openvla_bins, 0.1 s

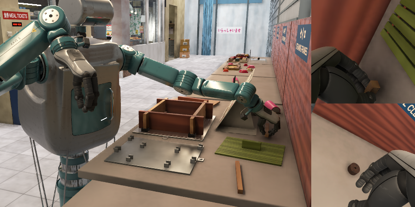R -174 3 739, 0 97 24, 66 18 -73, 25, tips 15 27 124, 21 67 125, 4 67 125. L 476 124 1283, 11 76 64, -97 -7 25, 9, tips 16 -35 123, 21 -59 125, 4 -59 125. Base. Camera 456, 0 -97 -25

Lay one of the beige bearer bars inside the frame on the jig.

128 128 128 128 128 128 68 128 128 128 128 128 128 128 128 128 121 124 113 128 130 129 0 128 128 128 128 128 128 128 128 129 128 128 128
